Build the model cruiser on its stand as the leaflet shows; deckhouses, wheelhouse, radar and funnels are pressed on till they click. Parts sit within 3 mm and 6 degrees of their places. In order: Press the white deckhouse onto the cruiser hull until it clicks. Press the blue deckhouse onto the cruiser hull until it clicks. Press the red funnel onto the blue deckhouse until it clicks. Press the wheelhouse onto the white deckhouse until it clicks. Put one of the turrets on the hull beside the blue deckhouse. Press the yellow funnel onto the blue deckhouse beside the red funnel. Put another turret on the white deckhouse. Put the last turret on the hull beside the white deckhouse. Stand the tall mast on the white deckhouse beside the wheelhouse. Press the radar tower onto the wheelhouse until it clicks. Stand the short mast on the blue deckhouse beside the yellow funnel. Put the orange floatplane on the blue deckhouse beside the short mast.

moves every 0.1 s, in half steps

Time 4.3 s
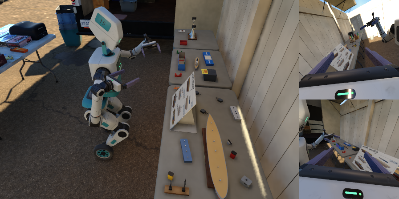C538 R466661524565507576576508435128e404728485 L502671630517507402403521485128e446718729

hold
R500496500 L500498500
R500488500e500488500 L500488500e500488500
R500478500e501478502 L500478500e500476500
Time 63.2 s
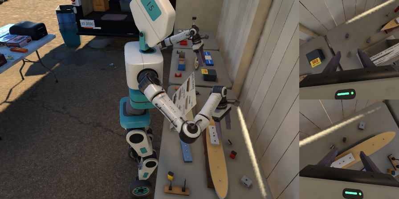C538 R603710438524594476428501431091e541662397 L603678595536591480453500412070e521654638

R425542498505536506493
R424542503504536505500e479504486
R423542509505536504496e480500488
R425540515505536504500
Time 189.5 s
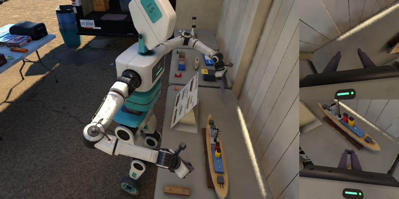C538 R551719391557574536551502414014e440648380 L642712553535591478447500415070e566635619

R556496526496466495500
R554500527494466499500
R550500525491466501500
R549502524489466505500
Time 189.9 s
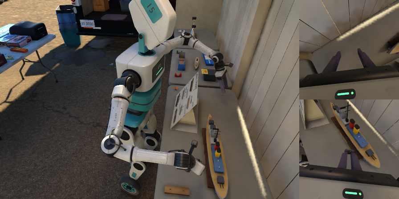C538 R563719396546576546572499431014e456668382 L642712553535591478447500415070e566635619

R547502520487466507500
R546502519487468507500
R543502518486468508500
R542504517483468507500
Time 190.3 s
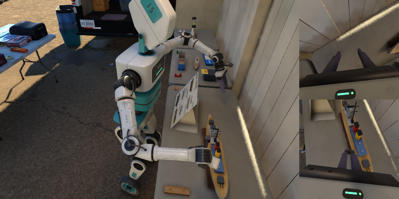C538 R573720401529583548588498452014e478671385 L642712553535591478447500415070e566635619

R542504517485468506500
R543504516486468508500
R544506517486468508500
R547508518487470507500
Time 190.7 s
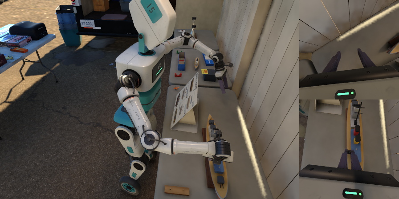C538 R583721405512589544597499475014e499668390 L642712553535591478447500415070e566635619

R550510518491476504500
R549514517494482502500
R533518511496490501500
R515518504
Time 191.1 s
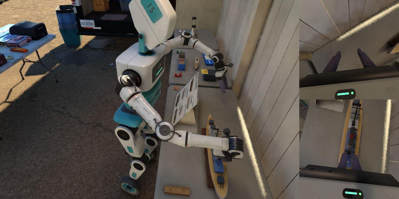C538 R591724408505591542599501487014e515663399 L642712553535591478447500415070e566635619

R504512499
hold
hold
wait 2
R500504500501502502500
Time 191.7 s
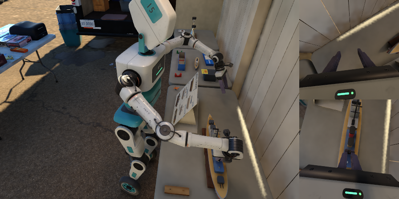C538 R591725408506591542599500486014e515663400 L642712553535591478447500415070e566635619

R500506500
R500504500
R500506500
R500508500
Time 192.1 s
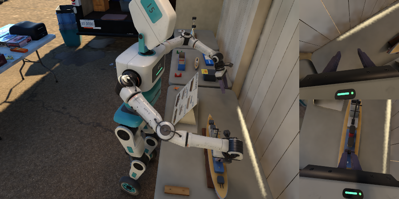C538 R591726407505591542599501486014e516663400 L642712553535591478447500415070e566635619

R500510500
R500510500
R500510500
R500510500
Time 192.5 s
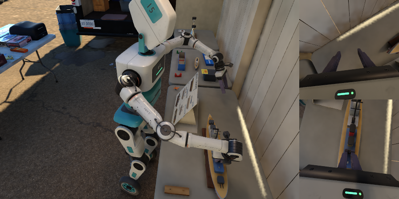C538 R591728407505591542599501486014e516664401 L642712553535591478447500415070e566635619

R500510500
R500500500
hold
hold
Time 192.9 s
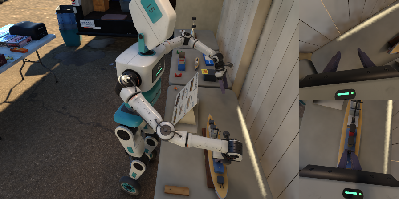C538 R591728407505591542599501486014e516664401 L642712553535591478447500415070e566635619

hold
hold
hold
R500500500500500500516
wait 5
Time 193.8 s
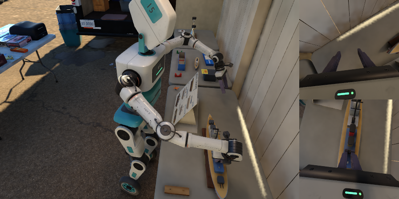C538 R591728407505591542599501486014e516664401 L642712553535591478447500415070e566635619

hold
hold
hold
R499490496 L497492492
R499476488 L493480483500498500500
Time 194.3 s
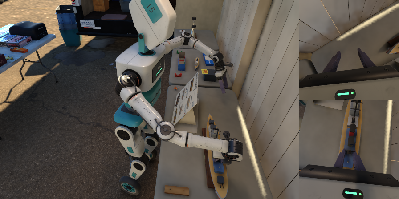C538 R591728407505591542599501486030e516664400 L642712552535591478447500415070e566634619

R499452478 L484458467500496500500
R495430469 L475440452500492500500
R493424470500510500500 L472430441500488500500
R490434480500524500500 L470426438500488500500
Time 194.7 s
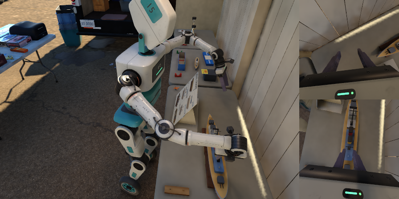C538 R590712401508591541598501480030e515658397 L636698541537591481454500411070e568631616

R490450490500532500500 L469422436500488500500
R489460495500534500508 L469424436500488500500e526464461
R490464500502536499500 L472434444501490502500e524460461
R488466501503536500516 L477446455501492502500
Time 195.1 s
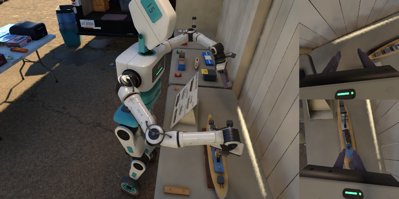C538 R588703400519591538589500455030e504659390 L630682528539591484461501408070e573624608

R488466501501536502500 L485462469500494500500
R488466501500536500518 L490476480
R488466501500536500500 L496488491
R488468501501536502509
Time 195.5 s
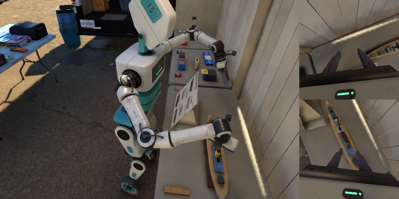C538 R585696400528591531573500432062e496660385 L628677524539591485463501407070e575621605

R488466501502536499500
R487466502502536499507
R484468502501536502500 L499500498
R486466501501536502500e484500494
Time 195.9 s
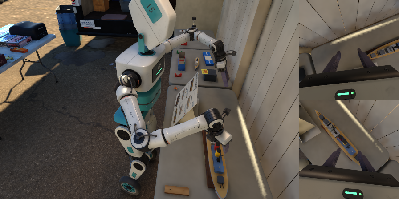C538 R582688400536591522552500414070e490659382 L628677524539591485463500407070e575621605

R486466501500536500500
R485468503500536500500
R487470502500530500500
R488472501500526500500
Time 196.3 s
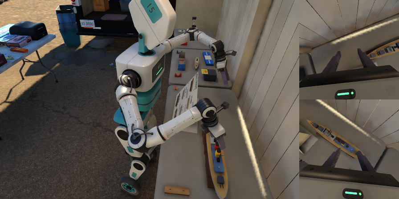C538 R579681401541590512529500404070e487658381 L628677524539591485463500407070e575621604

R488476501501518502500
R490480503501508502500
R492488503500502500500
hold
